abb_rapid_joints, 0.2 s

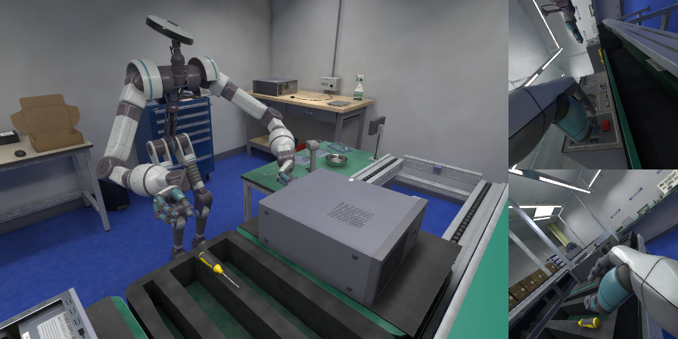R joints 38 35 -18 95 137 57 -29, 851 -474 984, 98 -3 -18, 1 -98 20, 34, tips 22 31 153, 33 85 155, 9 85 154. L joints 72 34 -70 78 52 9 -62, 935 50 917, 97 -12 -22, 5 96 -26, 11, tips 22 -36 153, 23 -80 155, 9 -55 93. Torso joints 495. Base. Camera 1582 -840 1496, -66 63 -41, 69 72 -1
T_ROB_R: MoveAbsJ [38.2,34.8,-18.4,95.0,136.5,57.1,-28.8], vmax, fine, tool0;
T_ROB_R: g_MoveTo 33.7;
T_ROB_R: Set_thumb [21.6,30.9,153.2];
T_ROB_R: Set_index [33.3,84.8,154.9];
T_ROB_R: Set_middle [9.2,85.2,154.3];
T_ROB_L: MoveAbsJ [72.2,34.0,-70.4,77.8,52.2,9.3,-62.3], vmax, fine, tool0;
T_ROB_L: g_MoveTo 10.6;
T_ROB_L: Set_thumb [21.5,-36.1,152.8];
T_ROB_L: Set_index [23.4,-79.8,154.8];
T_ROB_L: Set_middle [8.8,-54.5,92.9];
Set_torso [494.7];
Set_base [0.0,0.0,0.0];

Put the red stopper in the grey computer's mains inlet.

T_ROB_R: MoveAbsJ [38.2,34.7,-18.5,95.0,136.5,57.1,-28.8], vmax, fine, tool0;
T_ROB_R: g_MoveTo 33.6;
T_ROB_R: Set_thumb [21.8,31.0,153.2];
T_ROB_L: MoveAbsJ [70.3,37.2,-66.6,83.6,52.5,6.1,-63.3], vmax, fine, tool0;
T_ROB_L: g_MoveTo 10.5;
T_ROB_L: Set_thumb [21.7,-35.6,152.9];
T_ROB_L: Set_index [23.6,-80.4,154.5];
T_ROB_L: Set_middle [8.8,-54.6,93.0];
Set_base [0.0,-0.1,0.0];
